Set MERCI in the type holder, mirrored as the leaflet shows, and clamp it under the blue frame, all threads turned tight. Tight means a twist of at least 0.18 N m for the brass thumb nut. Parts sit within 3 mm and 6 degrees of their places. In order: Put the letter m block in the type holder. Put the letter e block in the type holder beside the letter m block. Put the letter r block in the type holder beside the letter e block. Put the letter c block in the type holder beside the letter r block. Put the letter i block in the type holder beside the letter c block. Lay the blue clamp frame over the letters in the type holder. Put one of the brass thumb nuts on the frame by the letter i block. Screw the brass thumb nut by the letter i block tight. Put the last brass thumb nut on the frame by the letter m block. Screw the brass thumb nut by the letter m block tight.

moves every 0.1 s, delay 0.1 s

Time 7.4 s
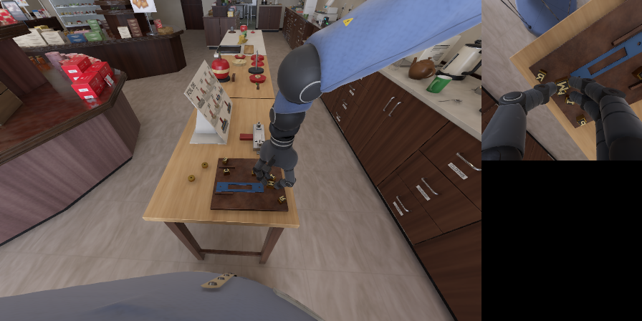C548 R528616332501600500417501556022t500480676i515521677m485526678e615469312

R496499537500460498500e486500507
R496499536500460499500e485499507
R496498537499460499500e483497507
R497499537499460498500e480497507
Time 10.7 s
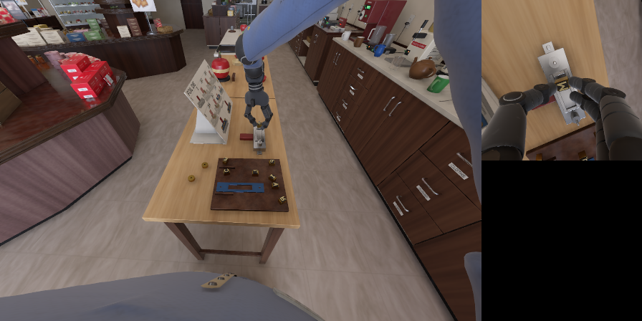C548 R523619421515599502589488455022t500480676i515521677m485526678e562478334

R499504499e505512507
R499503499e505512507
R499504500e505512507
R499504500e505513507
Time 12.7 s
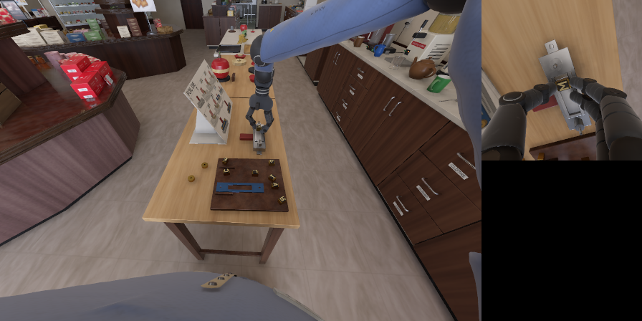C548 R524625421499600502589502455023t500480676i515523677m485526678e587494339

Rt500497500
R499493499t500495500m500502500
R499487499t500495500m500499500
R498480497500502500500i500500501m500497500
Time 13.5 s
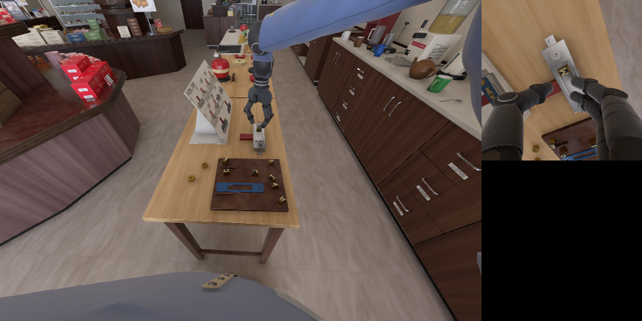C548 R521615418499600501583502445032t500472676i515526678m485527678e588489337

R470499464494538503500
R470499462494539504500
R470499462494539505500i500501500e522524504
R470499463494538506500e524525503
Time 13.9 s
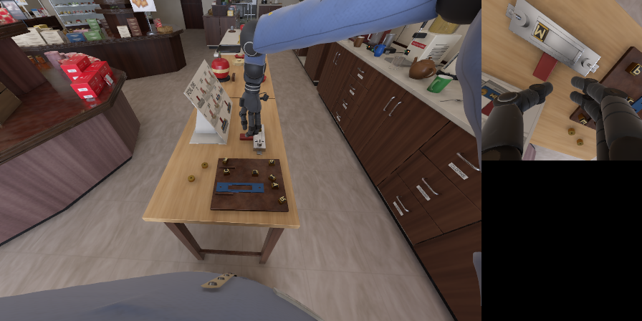C548 R507615401492599494535498407032t500472676i515526678m485527678e595497338

R471499463495537506500
R472500464497536506500
R472500464498535507500
R473501465499535507500
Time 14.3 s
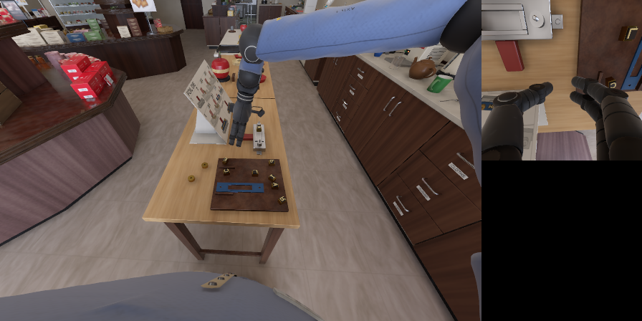C548 R495615385480598498480494402032t500472676i515527678m485527678e606507339

R474506466499534507500e513525502
R475510469500530506500e508520503
R482510478500521505500
R490507488500511503500
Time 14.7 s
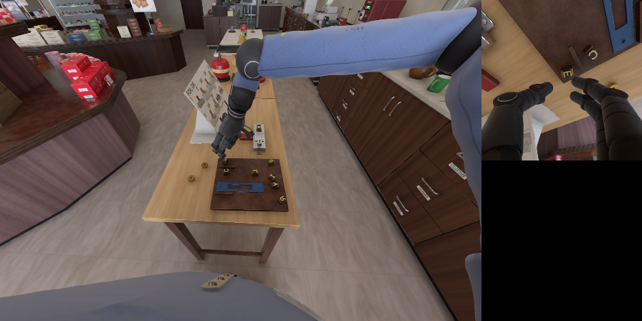C548 R484618372472596510438490422032t500472676i515527678m485527678e611517340

R496503495
hold
hold
hold
R500500500500502500500
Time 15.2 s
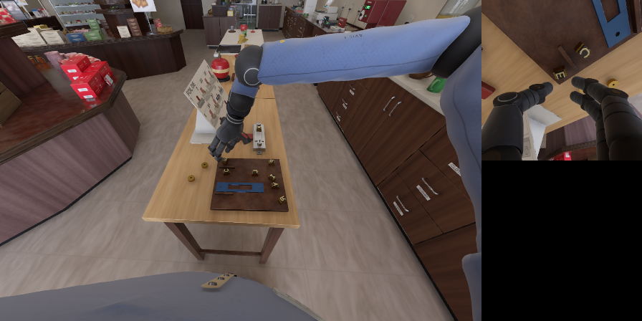C548 R482620370471595512433489426032t500472676i515527678m485527678e611519341

R500503500500505501500
R501504500501507502500
R501504500501505501500
R500504500501503500500
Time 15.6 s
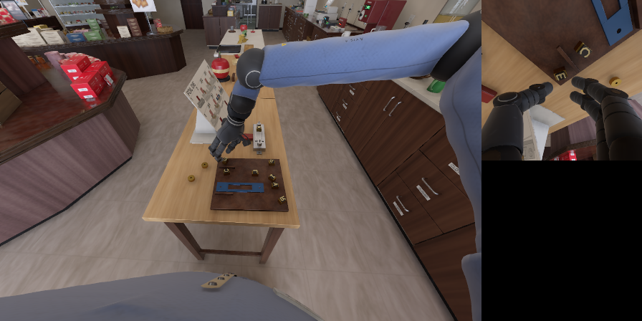C548 R483621370470594514429488431032t500472676i515527678m485527678e613521341

R499505500501502500500
R499505500500502501500
R499505500
R499505500500501500500
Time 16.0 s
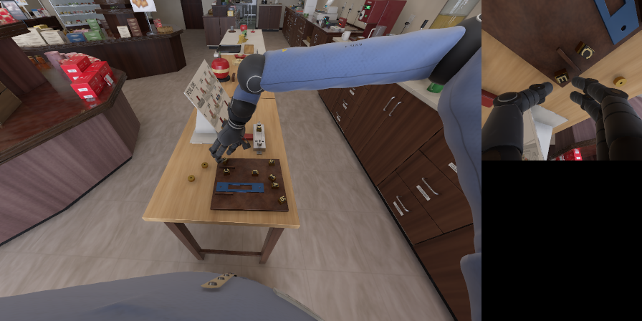C548 R483623371470594515426488433032t500472676i515527678m485527678e613523341

R499504500
R499504499
R499505499
R499504499
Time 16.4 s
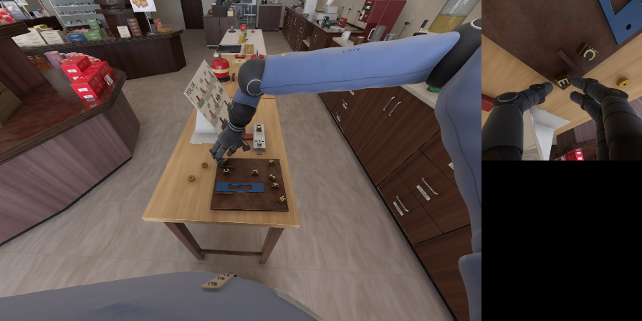C548 R483626371470594516426487434032t500472676i515527678m485527678e613525341

R499503499
hold
hold
Rt500506500i500502500
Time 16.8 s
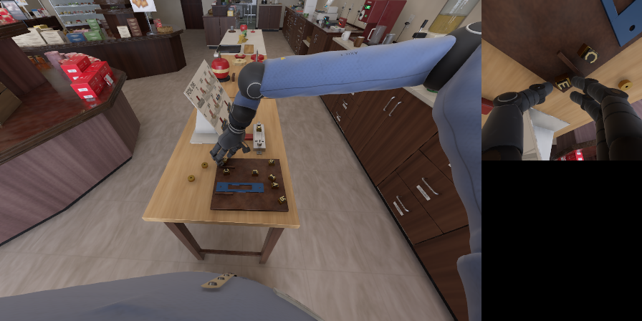C548 R483628371470594516426487434032t500472676i515527678m485527678e613527342

Rt500508499i500496500
Rt500508499i500492497
Rt500508499i500492498
Rt500507499
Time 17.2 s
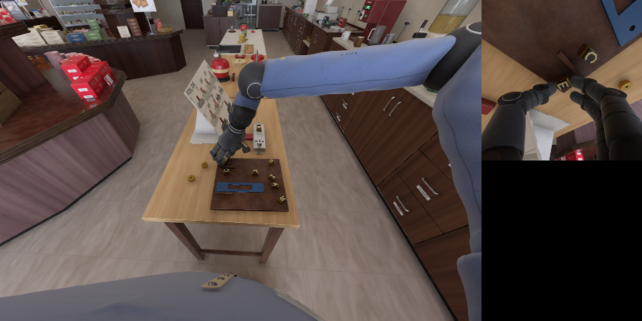C548 R483628371470594516426487434023t500480676i515523677m485527678e613527342

Rt500507499
Rt500507499
Rt500508498
Rt500507498
Ri500493498
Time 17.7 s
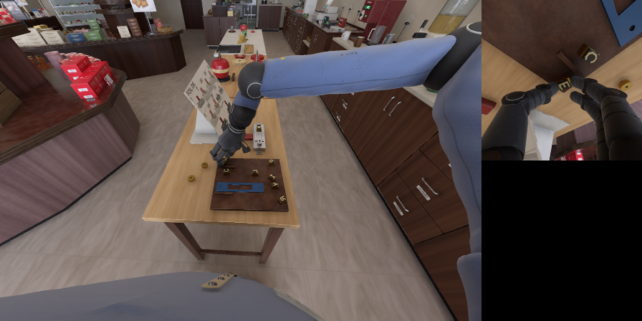C548 R483628371470594516426487434020t500483676i515525678m485527678e613527342

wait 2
R499494500
R499487500
R501476503500497500500e506484494
R505469507500491500500
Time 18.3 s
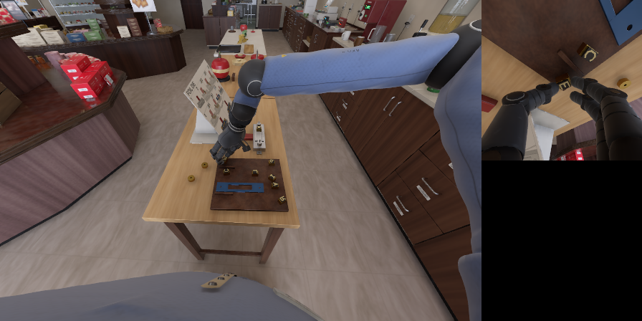C548 R483626371470594516426487434020t500483676i515525678m485527678e613525341

R513474516498481500500
R520486525497471500500e512493492
R523495531496467500500e504486494
R523498531496466500500e491482499
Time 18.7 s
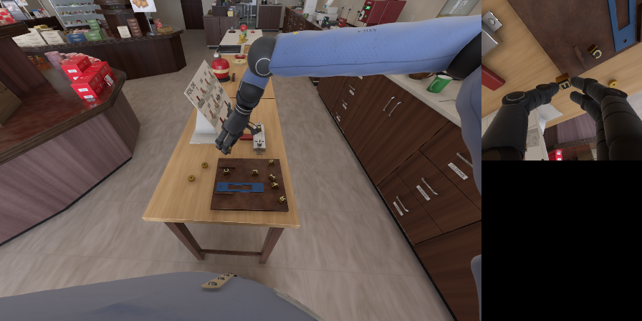C548 R489616378467594505447486416020t500484676i515525678m485527678e618518338

R522498530497465500500e481481503
R522498530498466499500
R522499529498467498500
R522499529498467497500
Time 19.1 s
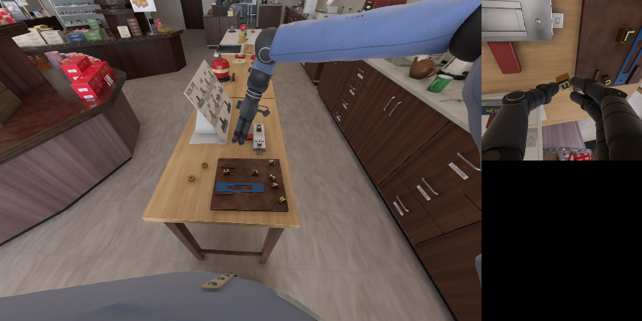C548 R499615389469594485490481402020t500484676i515525678m485527678e610509338

R521499529499466497500
R520499527499467497500
R521499527499468496500
R521499526500469496500
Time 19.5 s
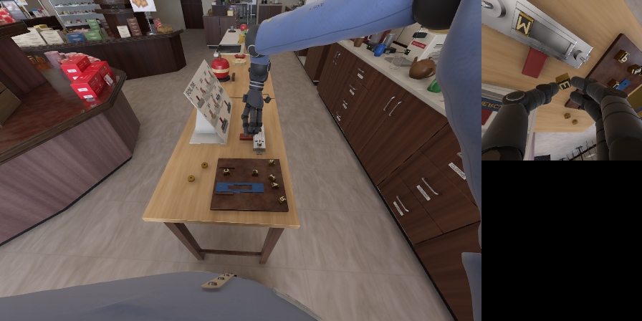C548 R510615403485594468544477413020t500484676i515525678m485527678e585498341

R520499526501468496500
R518500523501471496500e431498501
R512501515501480496500e455508503
R507502507501489497500e477511504
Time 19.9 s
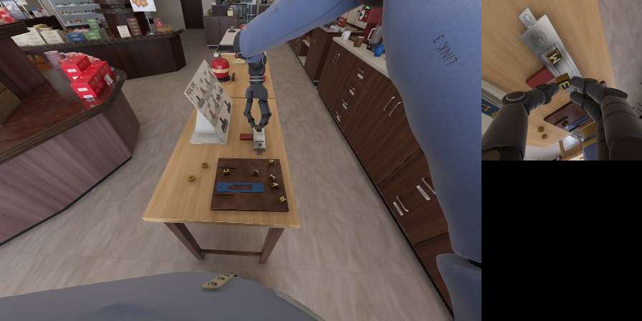C548 R520615415505594465578475442020t500484676i515525678m485527678e555492342

R503503502
R501503499
hold
hold
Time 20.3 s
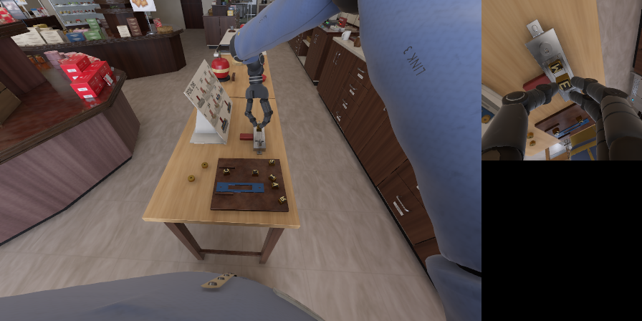C548 R522616417510594467582473450020t500484676i515525678m485527678e550494342

R499499499
hold
hold
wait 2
R500499498
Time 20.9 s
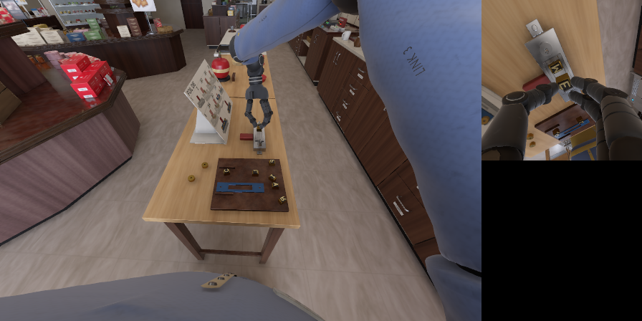C548 R522617417510594467582473450020t500484676i515525678m485527678e550494343

hold
R500498499
hold
hold
Rt500510496
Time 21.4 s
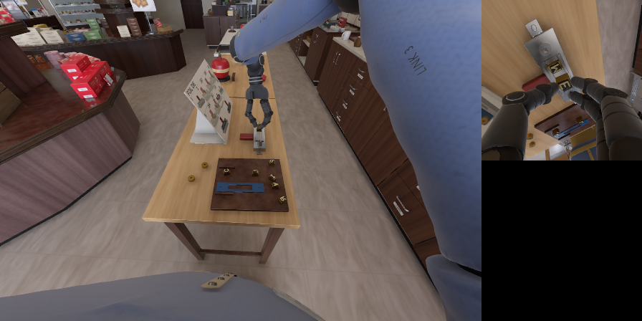C548 R523616417510594467582473450020t500484676i515525678m485527678e550494342

hold
Ri500491497
Ri500489497
hold
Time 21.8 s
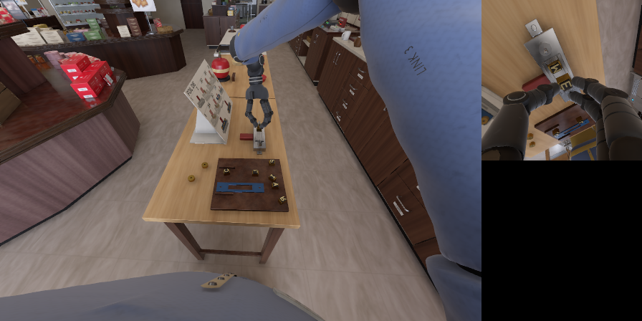C548 R523616417510594467582473450018t500486675i515527678m485527678e550494342

hold
hold
hold
hold
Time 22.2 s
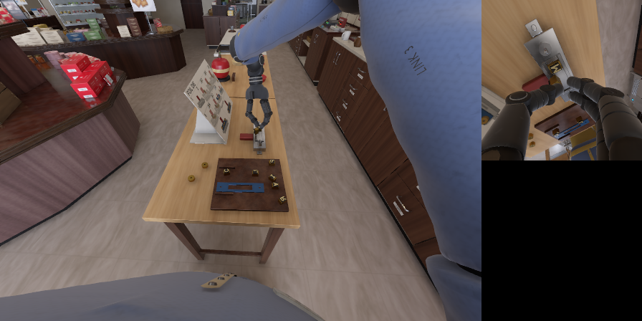C548 R523616417510594467582473450007t500493673i515517676m485527678e550494342

hold
hold
hold
hold
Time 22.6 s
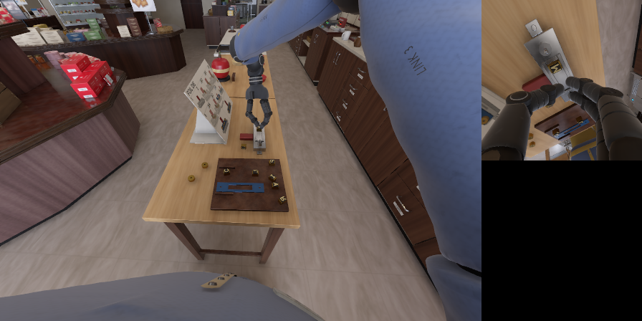C548 R523616417510594467582473450006t500493672i515516675m485527678e550494342

hold
R499498498501502500500t500481504i500508502m500497500
R498496496501507500500t500479504i500510502m500499500
R496495491503518500500i500509502
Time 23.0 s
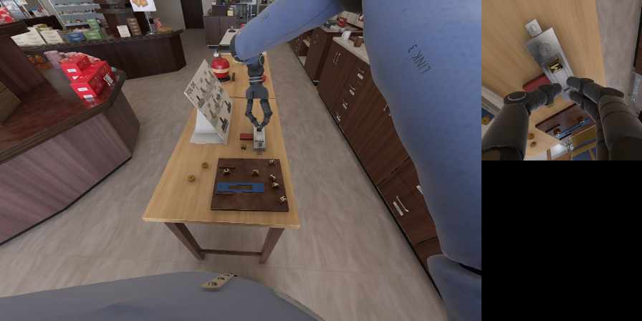C548 R522616416509594467581474447017t500484675i515520676m485526678e551494342

R493497487504528500500m500501500
R493497485505533500500
R491498485506536500500t500499500
R490498484506537499500
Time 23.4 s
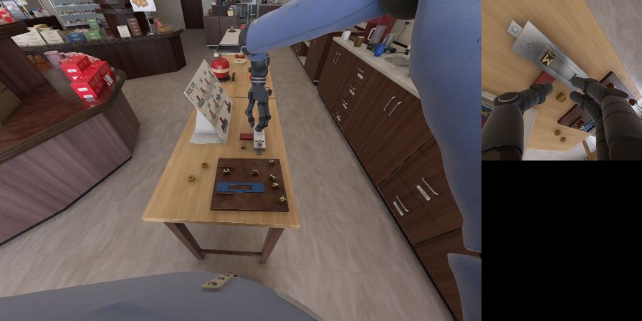C548 R520615412499596471556477421031t500473676i515526678m485526678e573496343

R490497483505537499500
R489498484505537498500
R489499484504537497500
R488499484504537496500
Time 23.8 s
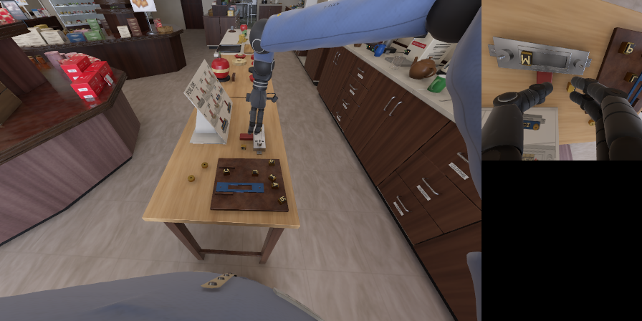C548 R514615405488598486496486401032t500472676i515526678m485526678e598504340

R488499484503538495500
R487499484502539495500
R488500484501539494500
R488502484501540494500e491507506
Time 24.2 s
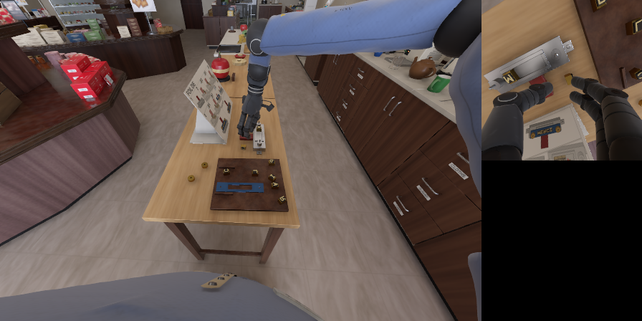C548 R510615399490599497447492415032t500472676i515526678m485526678e605509340

R488508485500537494500e483494504
R489515486499533494500e475480502
R491514490499524496500e478482501
R495509494499513498500e488490500
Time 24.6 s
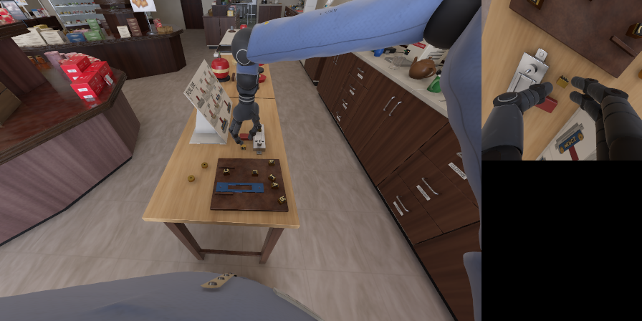C548 R505620393499600500408499461032t500472676i515526678m485526678e598506341

R499504497500505499500e495497500
R500500499500501500500e499502501
Re500502501
hold
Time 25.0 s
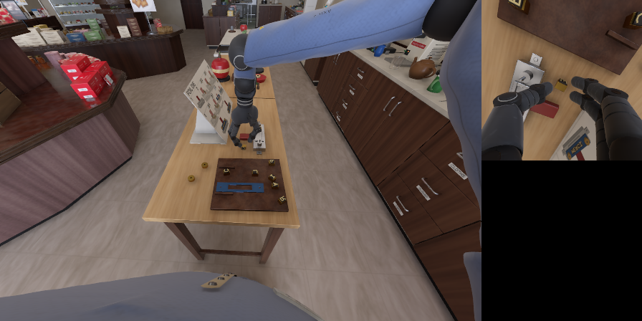C548 R505622392500600500405500469032t500472676i515526678m485526678e595503341

hold
R498501499500501500500
R498503500500503500500
R498505500500504500500
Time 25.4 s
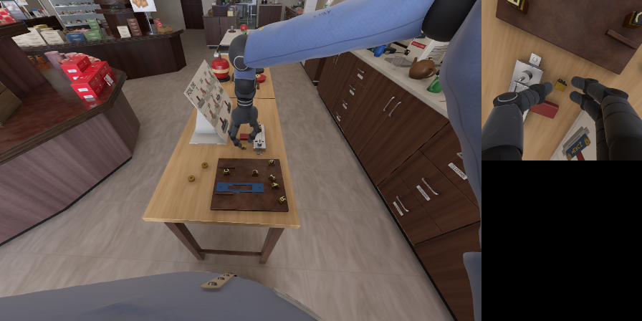C548 R505623392500600500405500470032t500472676i515526678m485526678e595503341

R498505500
R498504500500501500500
R499504499500501500500
R499505499
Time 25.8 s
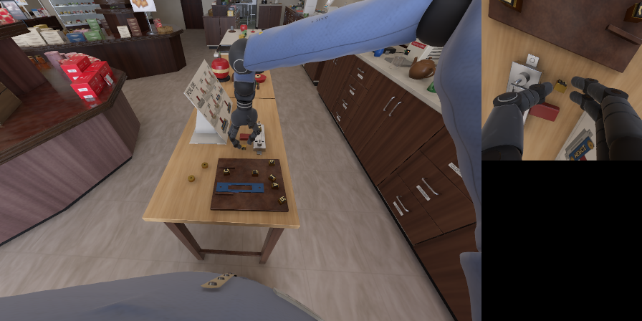C548 R504625392500600500404500473032t500472676i515526678m485526678e595506342

R499505500
R498504500500501499500
R498504499
R499505499
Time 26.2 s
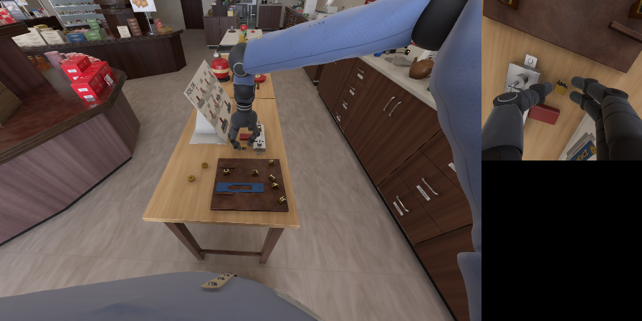C548 R504628392500600500403500474032t500472676i515526678m485526678e594507343

R499505499
R499504499
R499504499
R499504499
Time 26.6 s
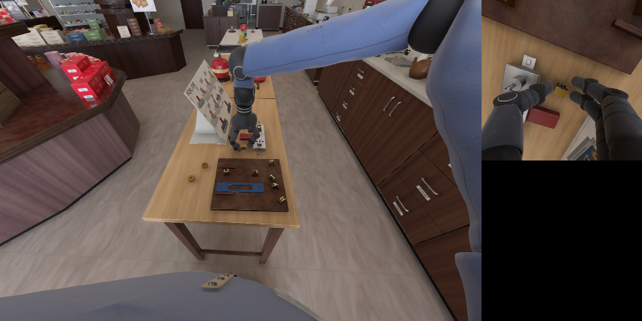C548 R505630392500600500403500474032t500472676i515526678m485526678e594509343

R498504499
hold
R499500500
hold
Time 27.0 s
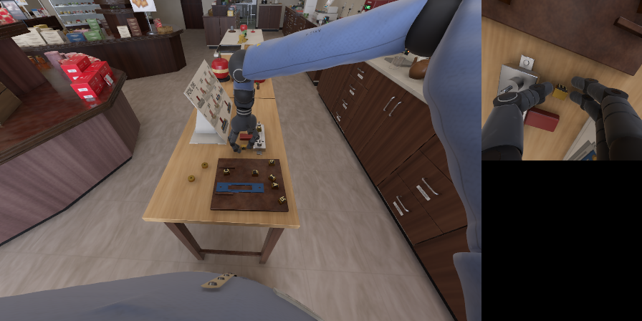C548 R504632392500600500403500474032t500472676i515526678m485526678e594510344

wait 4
R498498500
hold
hold
Rt500504500m500496500
Rt500508499m500492497
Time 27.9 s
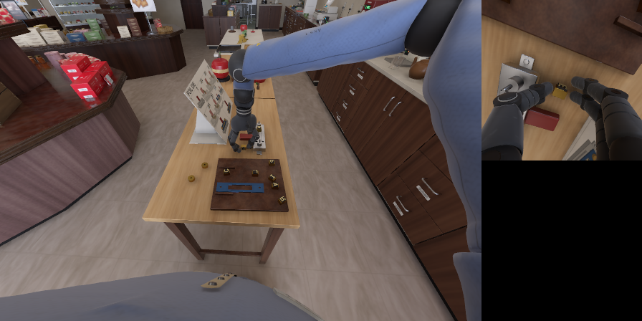C548 R504632392500600500403500474032t500472676i515526678m485526678e594510344

Rt500508499m500492497
Rt500508499m500492497
Rt500507499m500492497
Rt500507499
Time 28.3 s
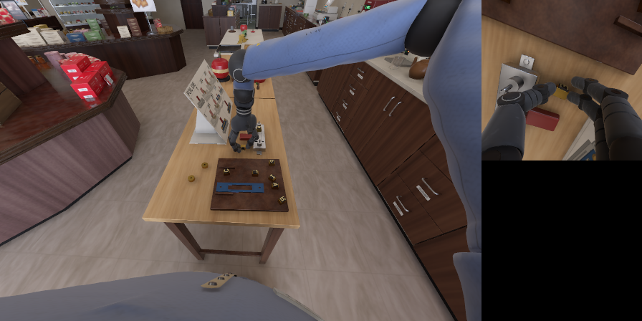C548 R504632392500600500403500474023t500479676i515526678m485521676e594510344

Rt500507499
Rt500508498
Rt500507498
hold
hold
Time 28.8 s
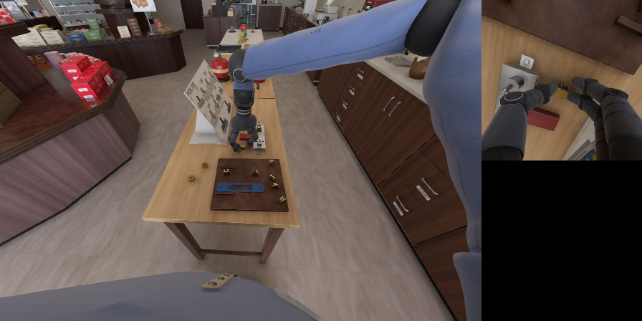C548 R504632392501600500403500474021t500480677i515526678m485522676e594510344

R499495499
R499488499
R499475498501498501500e503484493
R499465497502494501500
R500466495505485501500
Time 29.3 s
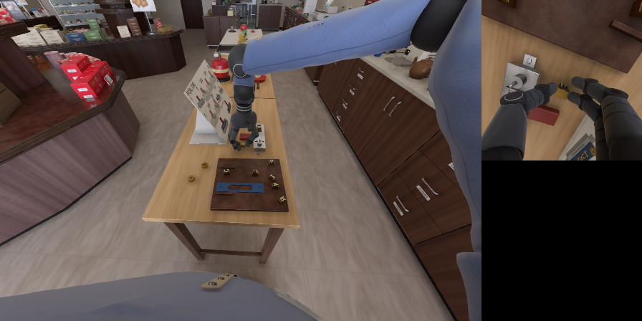C548 R504626392500600500404500473021t500480677i515526678m485522676e595506342

R500475492507475501500
R500486490509468500500
R500495489511464499500e516486488
R501499488512462498500e515487488
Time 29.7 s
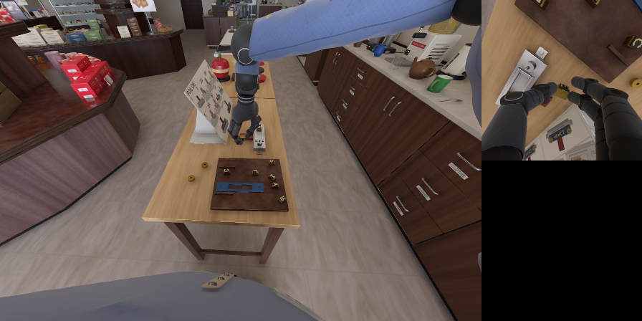C548 R504615389497599510419504442021t500480677i515526678m485522676e600496337

R501499487512462497500e516488488
R501499488513463496500e515490488
R501499488514463494500e514491489
R501499487514464492500e511492490
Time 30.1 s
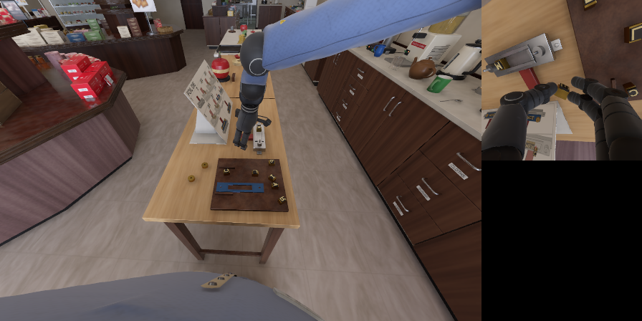C548 R505615385492596526465522409021t500480677i515526678m485522676e606490331

R500499488515464491500e510492491
R500500488515464489500e509493492
R501500488516465488500e507494493
R500500488516466487500e506495494
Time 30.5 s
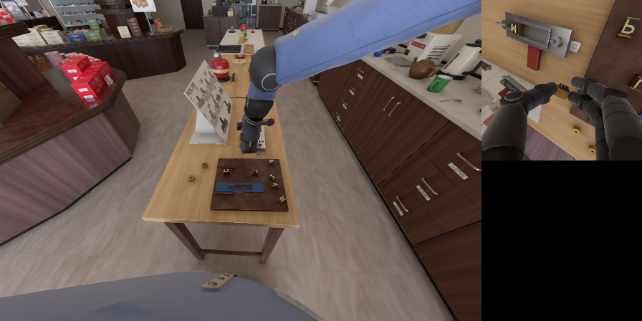C548 R505615380487590541522543413021t500481677i515526678m485522676e609485327

R501499488517467485500e505496495
R501500488517468483500e503498497
R501500488517469482500e502500498
R500500488518470481500
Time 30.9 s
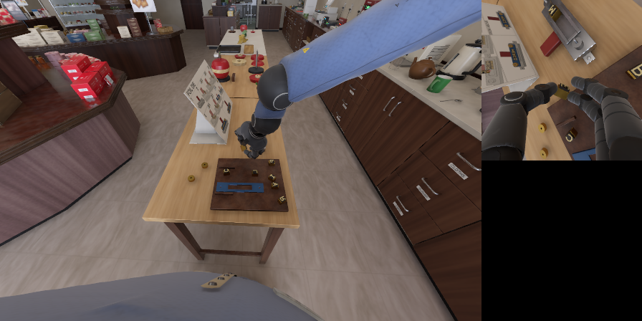C548 R506615376482581556570550449021t500481677i515526678m485522676e610482325

R500500487519471480500e499502502
R500500487519472479500e496502504
R500500488519473477500e496505506
R500501489520474476500e494508508
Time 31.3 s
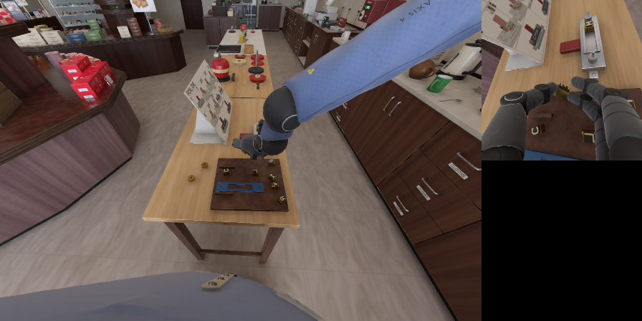C548 R506615372478571567594535494021t500481677i515526678m485522676e607481325

R500502489520476476500
R500505489519478476500
R500511490518481477500
R500517492514486483500e492529518
